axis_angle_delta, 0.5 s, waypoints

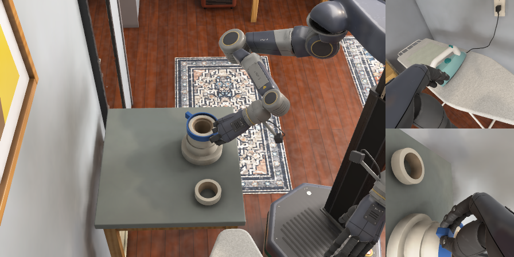R 452 -243 131, 12 -59 -80, 99 12 6, 9, tips 14 33 124, 24 56 126, 7 57 125, -10 43 56, -22 41 51. L 496 278 313, 25 -23 -94, -87 -47 -12, 96, tips 15 12 123, 21 -106 124, 4 -106 125, -13 -107 122, -28 -104 102. Base. Camera 1091 533 1358, -37 -53 -76, -82 57 0

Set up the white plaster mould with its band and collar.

right position: 0.0 0.0 -3.5; rotation: 0.65 0.45 0.61 0.1; gripper: 0.0; thumb: 0.4 2.1 -0.8; index: -0.3 -1.2 -0.5; middle: -0.1 -1.0 -0.5; ring: 0.0 0.0 0.0; little: 0.1 -0.1 0.0
left position: 0.0 0.0 0.0
base: 0.0 0.0 0.0
